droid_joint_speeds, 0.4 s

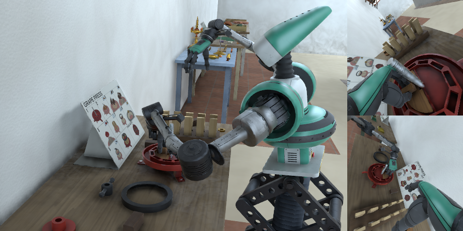R joints 118 64 -78 101 119 -82 -21, 470 -200 348, 1 1 -100, 44 90 1, 96, tips 15 -12 123, 23 106 124, 6 106 125, -10 40 69, -21 38 65. L joints 58 52 -51 106 88 -68 -31, 487 124 77, 0 -3 -100, -30 96 -3, 11, tips 16 -30 124, 24 -56 126, 6 -56 125, -10 -43 56, -22 -42 51. Torso joints 215. Base. Camera -142 1408 697, 39 -86 -32, -91 -42 4

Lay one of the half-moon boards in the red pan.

[-0.07, 0.01, -0.03, -0.03, -0.08, 0.10, 0.02, 0.12, 0.001, 0.027, 0.002, 0.003, -0.035, 0.003, 0.000, -0.027, 0.000, 0.001, -0.001, -0.003, -0.001, 0.003, -0.005, 0.00, 0.00, 0.00, 0.00, 0.00, 0.00, 0.00, 1.00, -0.006, 0.047, 0.015, 0.006, -0.022, 0.011, 0.001, -0.017, 0.010, 0.000, 0.000, 0.000, 0.000, 0.000, 0.000, 0.000, 0.000, 0.000, 0.000]
